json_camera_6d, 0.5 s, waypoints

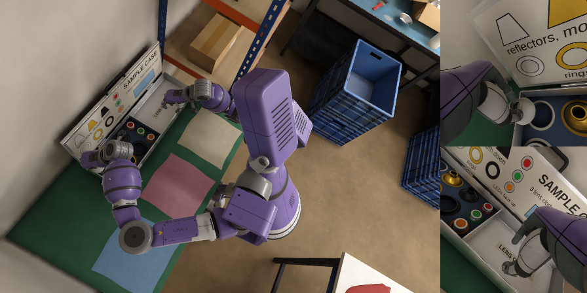R -217 -168 1167, -24 37 89, -94 -32 -12, 22, tips 15 21 124, 15 73 125, 6 44 74, -10 40 66. L -487 68 1026, -25 37 89, 97 5 25, 8, tips 15 -31 124, 15 -63 126, 6 -45 63, -10 -42 56. Base. Camera 1175, 25 -38 -89
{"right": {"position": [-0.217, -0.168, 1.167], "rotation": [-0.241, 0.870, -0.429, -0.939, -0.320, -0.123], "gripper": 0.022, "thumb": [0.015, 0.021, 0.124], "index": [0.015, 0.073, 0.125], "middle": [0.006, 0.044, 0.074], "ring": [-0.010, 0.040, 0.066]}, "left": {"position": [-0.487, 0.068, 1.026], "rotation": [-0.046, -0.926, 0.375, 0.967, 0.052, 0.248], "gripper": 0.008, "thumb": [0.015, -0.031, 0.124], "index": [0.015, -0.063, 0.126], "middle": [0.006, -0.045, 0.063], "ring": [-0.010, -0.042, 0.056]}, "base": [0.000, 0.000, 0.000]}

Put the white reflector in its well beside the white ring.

{"right": {"position": [-0.217, -0.168, 1.167], "rotation": [-0.238, 0.871, -0.430, -0.940, -0.318, -0.124], "gripper": 0.021, "thumb": [0.015, 0.022, 0.124], "index": [0.015, 0.072, 0.125], "middle": [0.006, 0.044, 0.074], "ring": [-0.010, 0.040, 0.066]}, "left": {"position": [-0.491, 0.064, 1.062], "rotation": [-0.046, -0.926, 0.375, 0.967, 0.053, 0.248], "gripper": 0.000, "thumb": [0.016, -0.040, 0.122], "index": [0.016, -0.055, 0.123], "middle": [0.006, -0.045, 0.063], "ring": [-0.010, -0.042, 0.056]}, "base": [0.000, 0.000, 0.000]}
